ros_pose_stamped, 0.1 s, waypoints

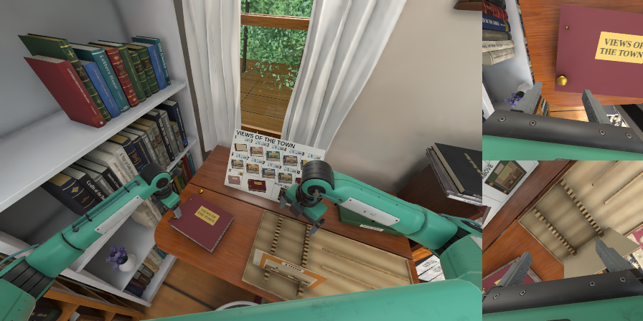R 401 -201 222, 1 0 -100, -84 -54 -1, 110. L 536 247 113, 0 0 -100, -65 -76 0, 70. Base. Head -6 45. Camera 138 20 776, 70 -9 -71, -10 -99 2
right_pose: {position: {x: 0.4012, y: -0.2014, z: 0.2223}, orientation: {x: -0.877, y: 0.480, z: -0.002, w: 0.003}}
right_gripper: {position: 0.1100}
left_pose: {position: {x: 0.5359, y: 0.2472, z: 0.1134}, orientation: {x: -0.937, y: 0.348, z: 0.002, w: 0.000}}
left_gripper: {position: 0.0701}
base: {forward: 0.0000, left: 0.0000, turn_left: 0.000}
head: {pan: -0.104, tilt: 0.787}

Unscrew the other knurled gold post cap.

right_pose: {position: {x: 0.4010, y: -0.2012, z: 0.2222}, orientation: {x: -0.879, y: 0.477, z: 0.000, w: 0.005}}
left_pose: {position: {x: 0.5359, y: 0.2472, z: 0.0984}, orientation: {x: -0.939, y: 0.344, z: 0.006, w: 0.002}}
left_gripper: {position: 0.0401}
base: {forward: 0.0005, left: -0.0003, turn_left: -0.001}
head: {pan: -0.105, tilt: 0.790}
